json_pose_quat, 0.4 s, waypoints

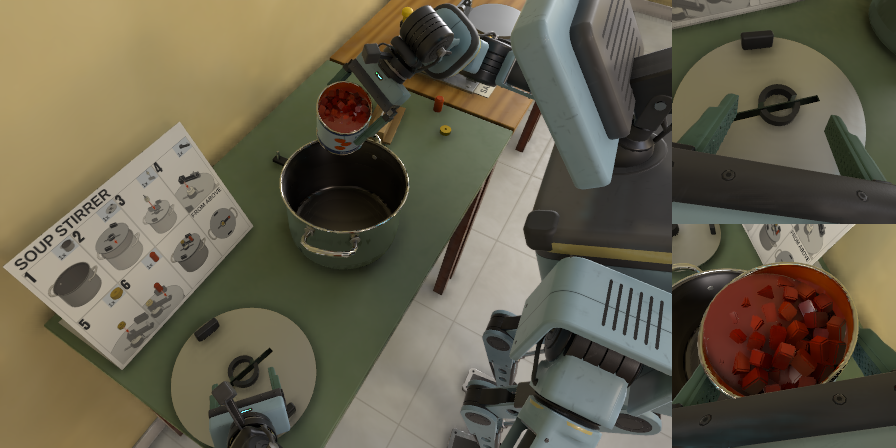R 562 -14 281, 52 48 -71, 85 -37 38, 101. L 513 459 84, 56 -57 -60, -71 -70 0, 85. Base. Camera 254 633 906, 27 -53 -80, -89 -45 0
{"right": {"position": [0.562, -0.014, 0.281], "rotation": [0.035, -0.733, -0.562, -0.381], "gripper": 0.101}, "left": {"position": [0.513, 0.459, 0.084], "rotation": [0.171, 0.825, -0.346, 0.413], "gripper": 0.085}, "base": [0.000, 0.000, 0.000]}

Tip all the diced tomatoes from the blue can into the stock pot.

{"right": {"position": [0.565, -0.022, 0.284], "rotation": [-0.075, -0.706, -0.598, -0.372], "gripper": 0.093}, "left": {"position": [0.512, 0.459, 0.085]}}
